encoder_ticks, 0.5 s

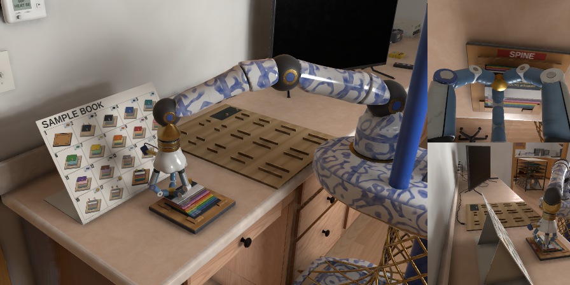R joints -52 67 4 44 -5 69 169, 442 511 805, 0 -1 -100, -40 -92 1, 15, tips 0 -15 131, 14 7 132, -14 7 132. Torso joints 478. Base. Camera -313 1235 1492, 57 -69 -45, -77 -64 1
1458,2807,2096,2552,1997,2838,3967,15,0,-15,131,14,7,132,-14,7,132,478,0,0,2048

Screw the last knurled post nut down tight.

1459,2804,2097,2556,1996,2837,3961,1,0,-14,131,11,7,131,-11,6,131,478,0,0,2048
